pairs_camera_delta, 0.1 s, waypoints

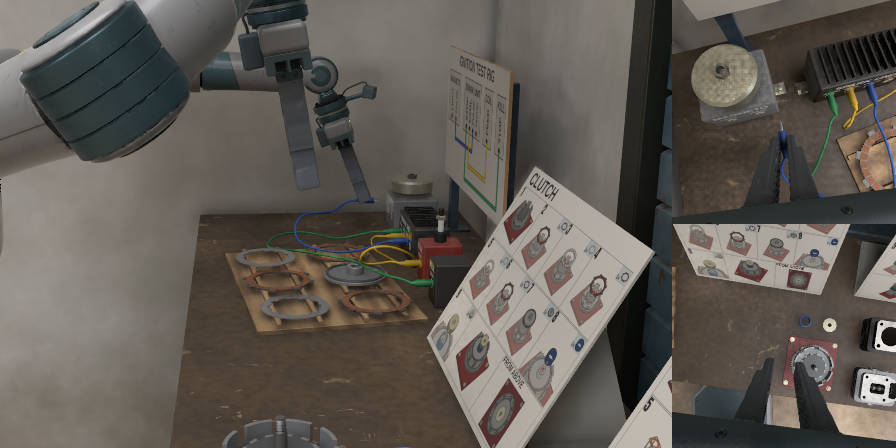R -33 -54 1075, 16 95 28, 10 26 -96, 28. L 56 -58 2005, 34 91 23, -1 25 -97, 10. Base. Camera 561, 1 -96 -26

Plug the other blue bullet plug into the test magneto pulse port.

R: position x=+0 y=+0 z=-1 rotation rx=-0.2 ry=-0.5 rz=+0.2 | L: position x=+14 y=+31 z=+40 rotation rx=+0.8 ry=-5.8 rz=-2.4 grip=-10 | base forward=+1 left=+0 turn_left=-0.1
